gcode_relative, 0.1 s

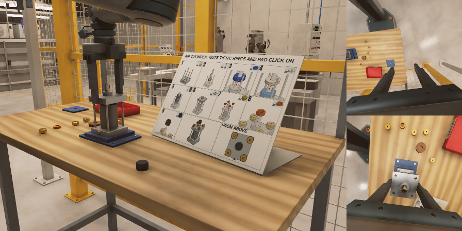R 485 -229 973, 0 0 -100, 100 0 0, 84. L 561 383 1296, -1 -1 -100, -1 100 0, 70. Base. Camera -100 -953 1140, 76 60 -24, 62 -79 -1

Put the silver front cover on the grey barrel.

T1 G91 G1 X0.1 Y0.0 Z-1.0 A0.1 B0.7 C0.5 S73.7
